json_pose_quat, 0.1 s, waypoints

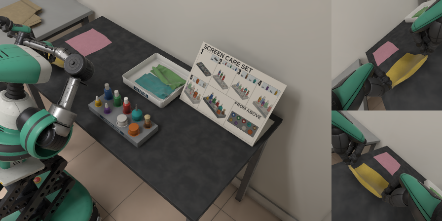R 430 222 107, 1 9 -100, 99 14 2, 0, tips 14 41 126, 21 49 125, 3 49 126, -12 47 122, -28 49 109. L 444 381 106, -1 -9 -100, -97 25 -1, 0, tips 15 -42 125, 22 -51 126, 4 -49 126, -13 -46 122, -28 -49 109. Base. Camera -169 -1016 1124, 52 41 -75, 63 -78 1
{"right": {"position": [0.430, 0.222, 0.107], "rotation": [0.026, -0.655, -0.754, -0.038], "gripper": 0.000, "thumb": [0.014, 0.041, 0.126], "index": [0.021, 0.049, 0.125], "middle": [0.003, 0.049, 0.126], "ring": [-0.012, 0.047, 0.122], "little": [-0.028, 0.049, 0.109]}, "left": {"position": [0.444, 0.381, 0.106], "rotation": [0.032, 0.610, -0.791, 0.034], "gripper": 0.000, "thumb": [0.015, -0.042, 0.125], "index": [0.022, -0.051, 0.126], "middle": [0.004, -0.049, 0.126], "ring": [-0.013, -0.046, 0.122], "little": [-0.028, -0.049, 0.109]}, "base": [0.000, 0.000, 0.000]}

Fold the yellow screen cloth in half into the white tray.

{"right": {"position": [0.439, 0.220, 0.119], "rotation": [0.012, -0.658, -0.751, -0.051], "thumb": [0.016, 0.056, 0.120], "index": [0.020, 0.041, 0.123], "middle": [0.004, 0.046, 0.125]}, "left": {"position": [0.451, 0.379, 0.117], "rotation": [0.020, 0.612, -0.789, 0.046], "thumb": [0.016, -0.055, 0.120], "index": [0.020, -0.041, 0.122], "middle": [0.005, -0.046, 0.124]}}
